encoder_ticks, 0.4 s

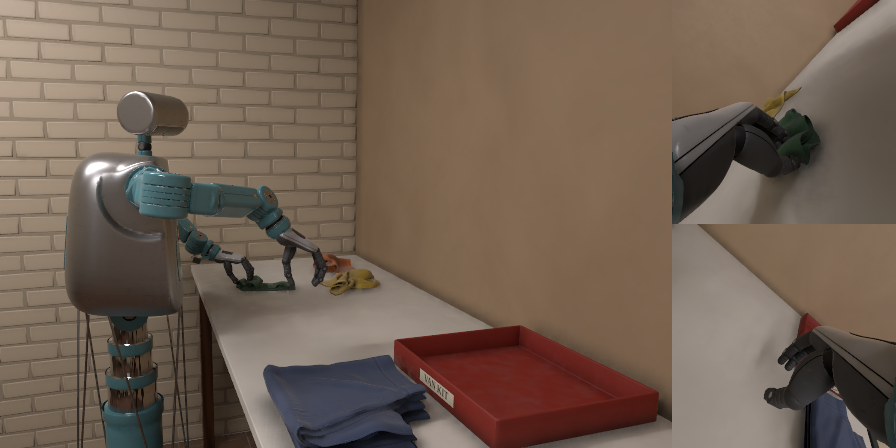R joints 59 96 -60 135 54 -62 63, 399 -395 183, 0 0 -100, 98 -21 0, 42, tips 16 19 124, 21 75 125, 4 75 125. L joints 41 79 -86 124 -38 -31 105, 400 277 23, 36 -14 -92, -86 34 -38, 18, tips 15 -30 125, 21 -63 126, 4 -63 126. Torso joints 324. Base. Camera -40 -1695 520, 37 92 -14, 93 -37 1
2715,3137,1365,3584,2661,1344,2768,42,16,19,124,21,75,125,4,75,125,2515,2945,1064,3459,1621,1693,3243,18,15,-30,125,21,-63,126,4,-63,126,324,0,0,2048

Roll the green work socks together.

2716,3137,1366,3584,2662,1344,2768,42,15,19,124,21,75,125,4,76,125,2445,2928,1090,3424,1397,1655,3420,0,16,-49,118,21,-49,121,4,-53,122,324,0,0,2048
